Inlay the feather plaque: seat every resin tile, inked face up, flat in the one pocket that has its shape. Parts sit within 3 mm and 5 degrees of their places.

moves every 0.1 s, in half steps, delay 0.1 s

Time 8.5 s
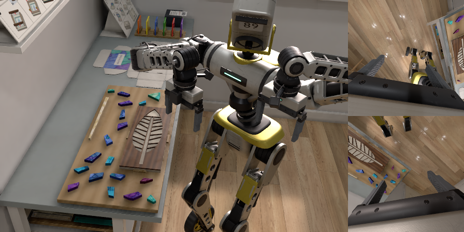C537 R509687490500600500570500428110e476663546 L575674465499600501430499571110e645634474

B502500496
B501500487
B503500475
B505499464
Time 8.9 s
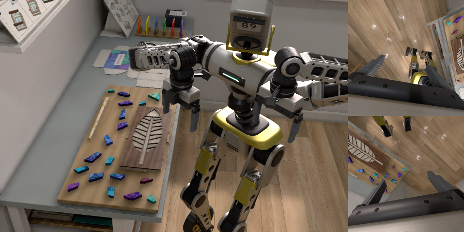C537 R506686492500600500567500426110e475663549 L571674465499600500433499574110e641634471

R497500501 L496500500 B506499454
B507500445
R499500502 B508500438
B509500431
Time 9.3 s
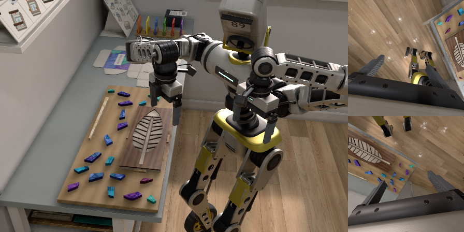C537 R493686502500600500555500416110e471663563 L552674465499600501445499584110e623634460

B509499426
R499500502 B509499422
B510499420
B510500420
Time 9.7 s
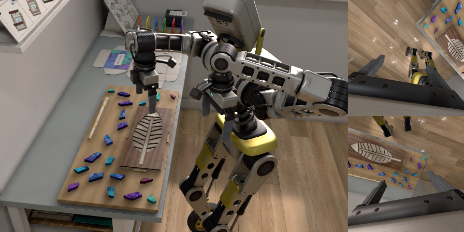C537 R477686520500600500534500406110e470663585 L527674471500600501465499594110e594634450

B509500421
L500500500 B509499424
B509499429
B508499436
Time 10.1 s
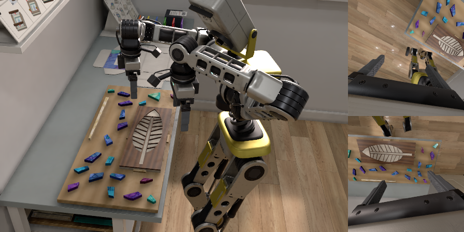C537 R466686541500600500512500401110e474663605 L503673482500600501488499599110e564634446

B507500443
B506500451
B505500461
B503500471
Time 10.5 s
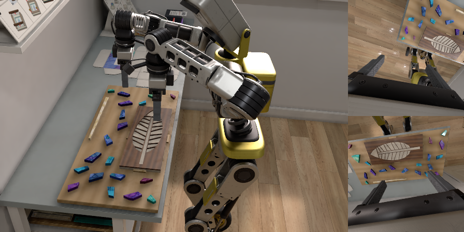C537 R461687555500600500497500400110e479663618 L489674492500600501503499600110e544634447

R501500498 L503500499 B502500482
L504500498
R499500497
hold
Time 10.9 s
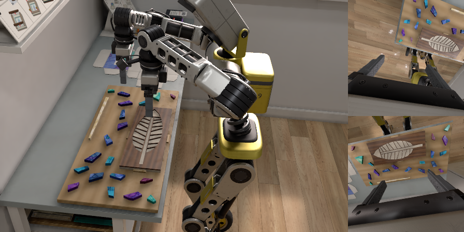C537 R461687558500600500494500400110e480663621 L487674494500600501506499600110e540634448

hold
hold
R508512514500504500500e502496523 L493514496500496500500
R517524529500508500460e505496545 L486532489500492500500
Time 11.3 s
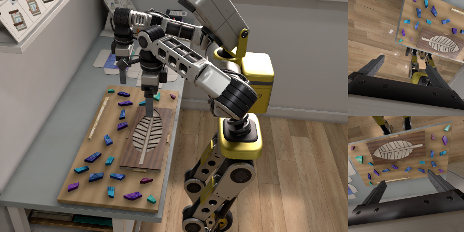C537 R461687559500600500493500400110e480663622 L486675493500600501505499600110e540635447

R527540552500514500460e513490574 L476556482500486500500
R536554567500518500460e523484595 L466574474500482500500
R544566581500522500460e535484609 L461590468500478500500
R548572589498526499468e540504610 L457598466500476500500
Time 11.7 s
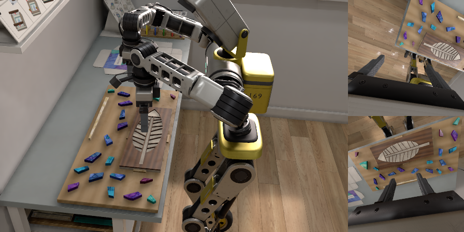C537 R468699573499600500480500402030e485660641 L480690488500600501492499600110e537640444

R551576593499526497500 L455602467499476502500
R552576594501526498500 L453602466497476501500
R552576594501526498500 L454602464497474501500
R551576593500526500500 L454600464499474502500
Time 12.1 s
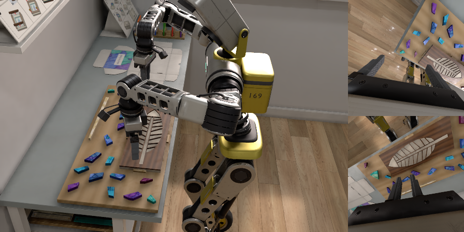C537 R479715593500600500462500408023e495668663 L470712481501600500474500596110e530646442

R551576593500526500500 L456594468499476502500
R552574591501526498500 L460586470499480502500
R551576593501526498500 L467570477499484502500
R551576593500524500500 L474554481501486503500
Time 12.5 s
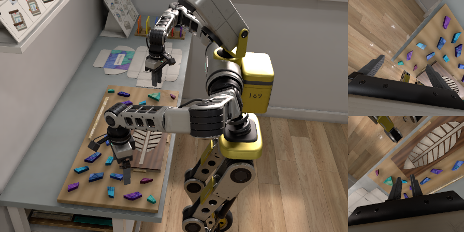C537 R490731613500600500444500417023e514677681 L462730474501600500459501591110e521649443

R548576593500524500500 L481534488501490503500
R545576594501526498500 L490518494
R545576590501524498500 L495508497500498500500
R545574580500522500500 L498502499
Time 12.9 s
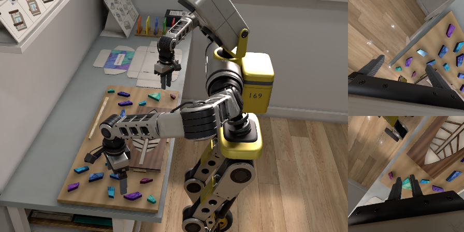C537 R500748633500600499430500428023e541682691 L460735473500600500455500589110e518650444

R541566563500518500500
R531556548502514501500
R519544531502510501500
R510534518
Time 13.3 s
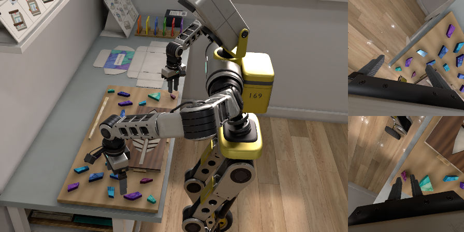C537 R506760643500600500423500436023e554681692 L460735473500600500455500589110e518650444

R505522508500502500500
R501514503
R500508500
R500506500
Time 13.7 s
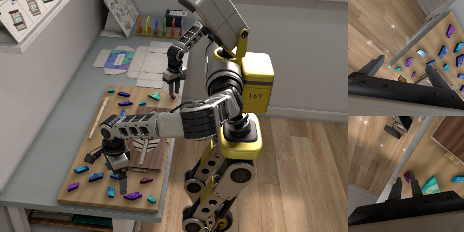C537 R507764645500600500422500437023e554682692 L460735473500600500455500589110e518650444

hold
hold
hold
R499506497500502500500
R498514496
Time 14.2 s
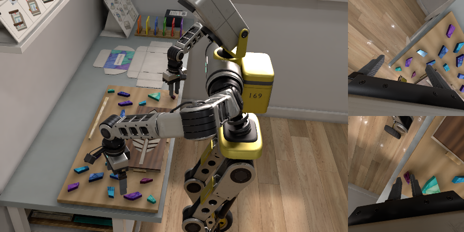C537 R507765644500600500422500438023e554682692 L460735473500600500455500589110e518650444

R498518496501502498500
R498516499
R500510500
R500506500
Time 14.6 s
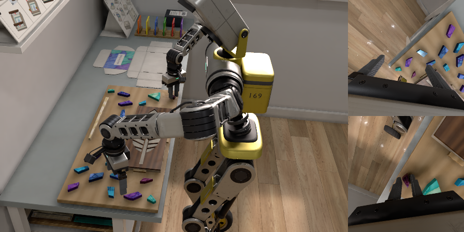C537 R507768644501600500421501438023e551683692 L460735473500600500455500589110e518650444

hold
hold
R500500500500500500491
hold
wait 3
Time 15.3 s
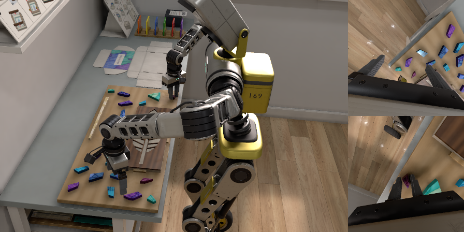C537 R507768644501600500421501438021e551683692 L460735473500600500455500589110e518650444

hold
hold
hold
R500484500
R499468497
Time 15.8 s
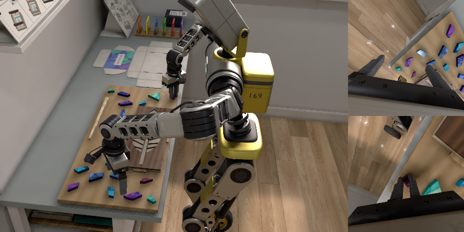C537 R507767644501600500421501438016e551683692 L460735473500600500455500589110e518650444

R494462482500498500500
R487464464
R476470436500496500500
R468478412500492500500
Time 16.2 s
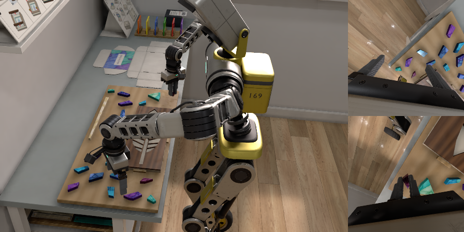C537 R504760636500600500422500437016e545684692 L460735473500600500455500589110e518650444

R462486394500490500500e359526466
R459490385500492500500
R456496381500492500500
R459500377498490499500
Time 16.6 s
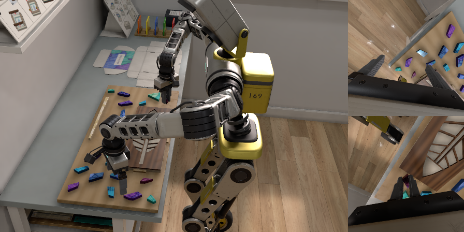C537 R496757612500600501427501432016e514690681 L460735473500600500455500589110e518650444

R459500377498490499500e379522399
R459498377500490500500e395518392
R458498379499490502500e413514387
R458500379497490501500e430512386
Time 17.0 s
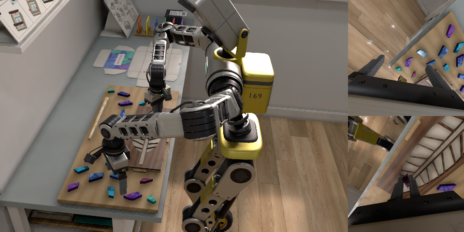C537 R487757586501600501432501427016e491695657 L460735473500600500455500589110e518650444

R456500378497490501500e443508384
R458502379499490502500
R460504386500490500500
R463506397500492500500
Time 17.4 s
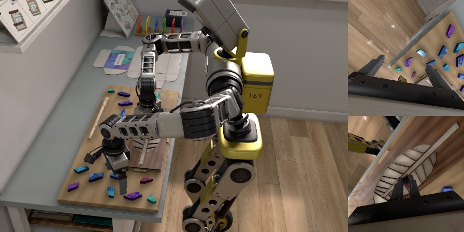C537 R478758561501600501437502422016e481696632 L460735473500600500455500589110e518650444

R469508417499492502500
R476510436
R483510459497496501500
R489510476
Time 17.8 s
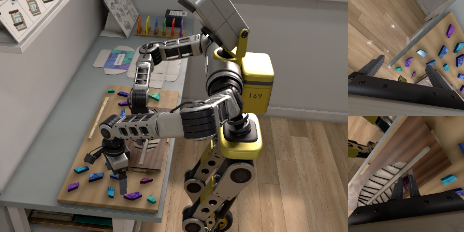C537 R473760546501600501440502420016e480698617 L460735473500600500455500589110e518650444

R495510490
R499508497
R499506502
R499504502
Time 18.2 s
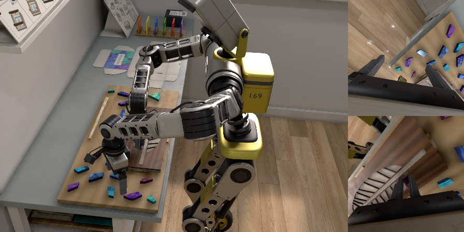C537 R473761545501600500440501420016e481699616 L460735473500600500455500589110e518650444

hold
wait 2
R500502500
R500508500
R499512502502500501500
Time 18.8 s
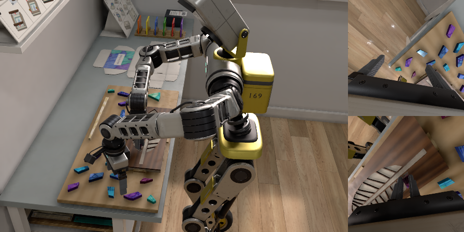C537 R473762545501600500440501420016e481699616 L460735473500600500455500589110e518650444

R500512500
R500510500e500498500
R500512500e501500503
R500510500
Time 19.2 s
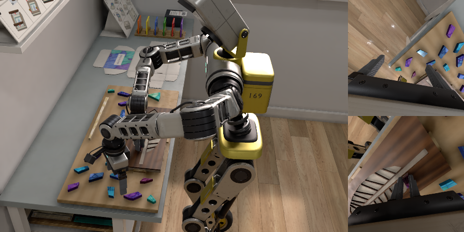C537 R473764545501600501440501420016e481700616 L460735473500600500455500589110e518650444

R500506500
R500502500500500500505
hold
hold
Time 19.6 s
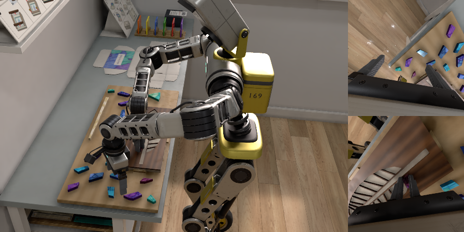C537 R473765545501600501440501420021e481700615 L460735473500600500455500589110e518650444

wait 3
R500488500
R500476504500498500500
R496470518499492502500
R490472539500484500500
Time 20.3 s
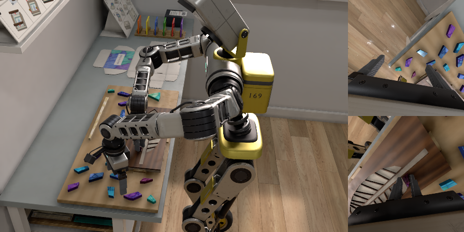C537 R473762546500600501441501419021e480698618 L460735473500600500455500589110e518650444

R483476565500474500500
R477482589500466500533e505478583
R472488610500458500500e513474600
R470494620501454498500e523478604
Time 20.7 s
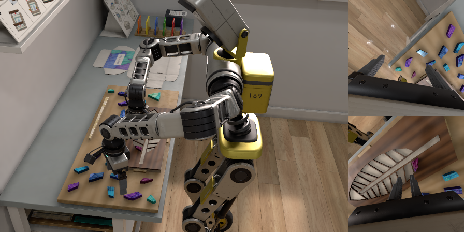C537 R468758561500600500460500409048e481694635 L460735473500600500455500589110e518650444

R468498624501452498500e533482603
R469500625500450500500e540482598
R469500625500450500500e546480592
R469500625501452498500
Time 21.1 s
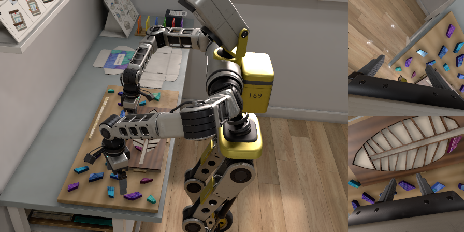C537 R461757588500600500494500400054e490690656 L460735473500600500455500589110e518650444

R468500624501452498500
R468502624500450500500
R468502624500450500500
R468502624500452500500
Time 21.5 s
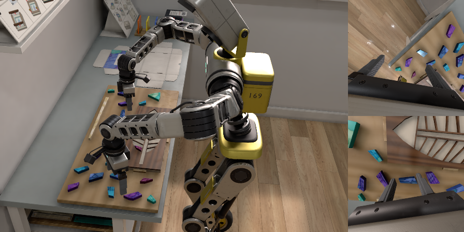C537 R454757614500600500530500405054e501688670 L460735473500600500455500589110e518650444

R470506616500454500500e539488536
R474510606502458501500
R478514588502466501500
R484518568500472500500
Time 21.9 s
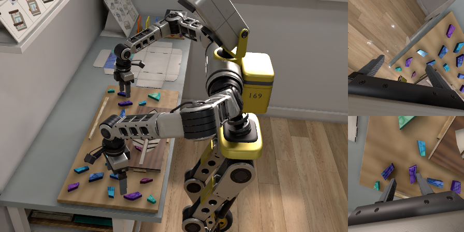C537 R448759638500600500558500419054e507687676 L460735473500600500455500589110e518650444

R488518542500482500500
R492518524502490501500
R498516511
R501514503
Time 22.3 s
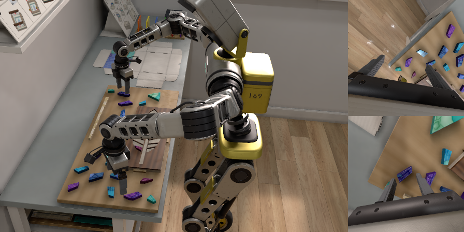C537 R446763646500600500567500426054e508688677 L460735473500600500455500589110e518650444

R500508500
R498506499
hold
hold
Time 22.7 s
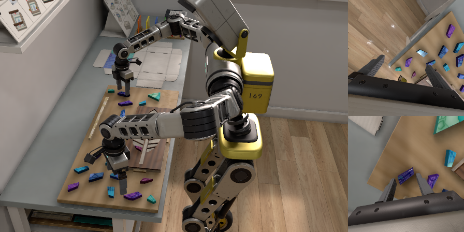C537 R446764647500600500567500426054e508689677 L460735473500600500455500589110e518650444

hold
R502506501
R502514501498498499500
R502518501
R501516498
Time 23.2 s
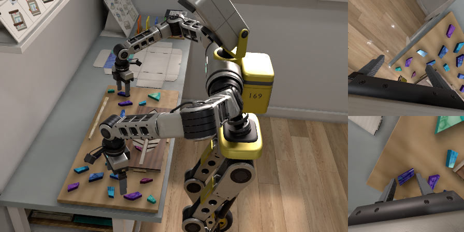C537 R446766647500600499568499427054e508690676 L460735473500600500455500589110e518650444

R498510499
R498506499
hold
hold
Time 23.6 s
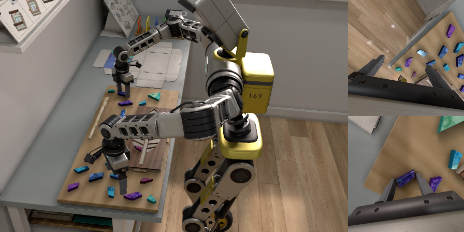C537 R446768647500600499568499427054e508690676 L460735473500600500455500589110e518650444

R500500500500500500491
hold
hold
R500500500500500500497
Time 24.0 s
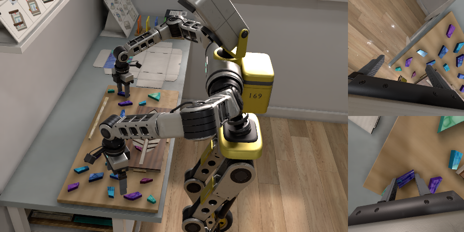C537 R446768647500600499568499427046e508690676 L460735473500600500455500589110e518650444

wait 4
R500482500
R502466497
R508460484500496500500
R518466467500490500500
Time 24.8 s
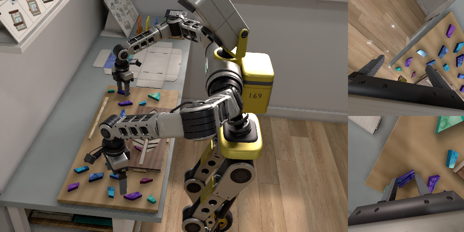C537 R446764646500600499568499427046e508688677 L460735473500600500455500589110e518650444

R530470441500484500500e499482502
R542476418500480500500
R552486398500476500500
R557492390500472500500
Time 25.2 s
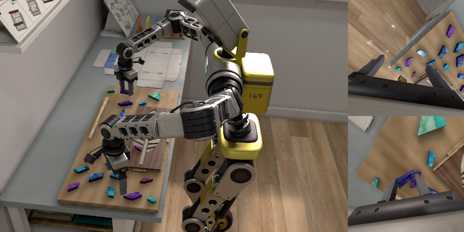C537 R454758632500600500577500436046e507686676 L460735473500600500455500589110e518651444

R558496388501470498500
R558498385499470497500e456504461
R558500385498472499500e451506450
R558500385500472500500e448508444
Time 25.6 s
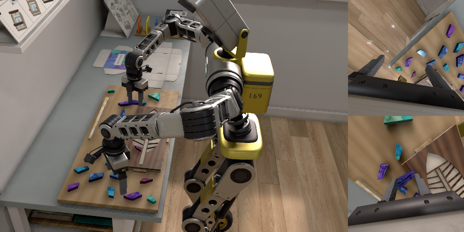C537 R466757607500600500589499454046e498687668 L460735473500600500455500589110e518650444

R559502386500472500500e445512430
R557502387498472499500e445512421
R554504395498472499500
R550506404500474500500
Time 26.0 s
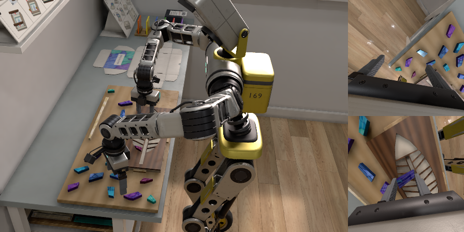C537 R479758583500600500596500474046e487690651 L460735473500600500455500589110e518650444

R541506419500480500500
R531508439498484499500
R519510462498490499500
R511512479
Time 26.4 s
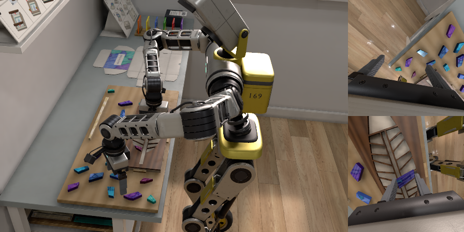C537 R487759568501600500599499488046e482693638 L460735473500600500455500589110e518650444

R505510489500498500500
R502508497
hold
R499502502
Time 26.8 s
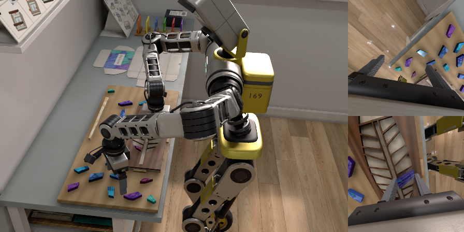C537 R488761566501600500599499489046e482694637 L460735473500600500455500589110e518650444

hold
R500502500
hold
R500500500
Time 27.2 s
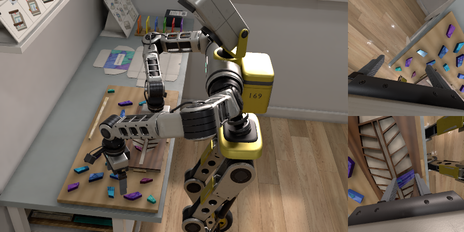C537 R488761566501600500599499489046e482695637 L460735473500600500455500589110e518650444

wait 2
R500502500
R499506502
R499512502
R497512501
R500512500
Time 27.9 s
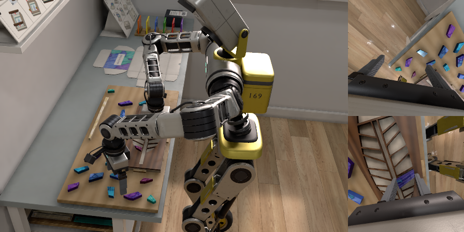C537 R488763566501600500599499489046e482695637 L460735473500600500455500589110e518650444

R500512500
R500510500
R500506500
R500502500500500500504
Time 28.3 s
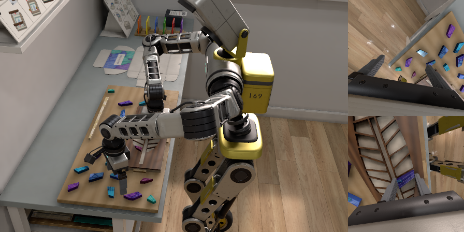C537 R488765566501600500599499489046e483697637 L460735473500600500455500589110e518650444

hold
R500500500
hold
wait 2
R502488501
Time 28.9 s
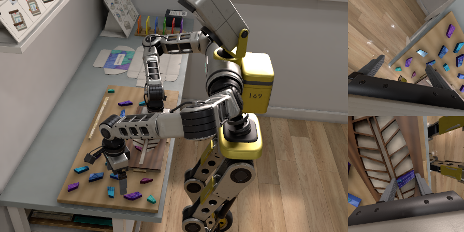C537 R488765566501600500599499489050e483697637 L460735473500600500455500589110e518650444

R499476502
R488470511499508502500
R477472526500520500500
R461476544500534500500
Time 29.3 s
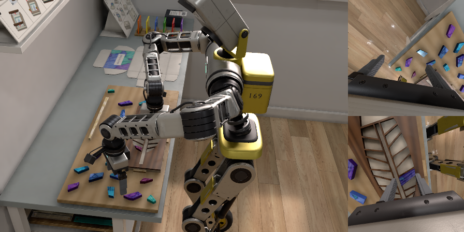C537 R485760569500600500598500483050e483694640 L460735473500600500455500589110e518650444

R446484560500544500510
R434490572500552500500e525482563
R427494579500558500500
R426498581500562500500
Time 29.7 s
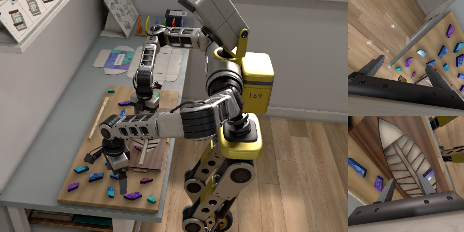C537 R472757583500600499585500448060e488690653 L460735473500600500455500589110e518650444

R428502582500562500500
R431506577502558501500
R437510571502552501500
R447516559500542500500
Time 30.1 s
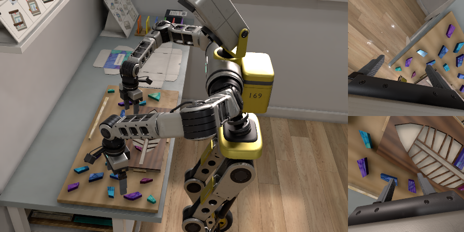C537 R457758600500600500555500417060e493691661 L460735473500600500455500589110e518650444

R460518546500532500500
R475518529502520501500
R486518515502512501500
R494516506
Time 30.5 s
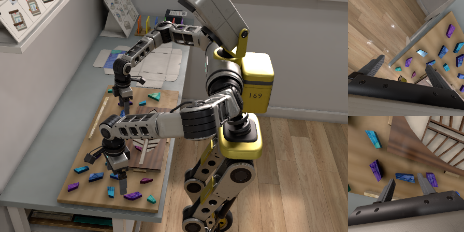C537 R451762607500600500540500408060e494692662 L460735473500600500455500589110e518650444

R497512501
R500508500
R500506500
hold
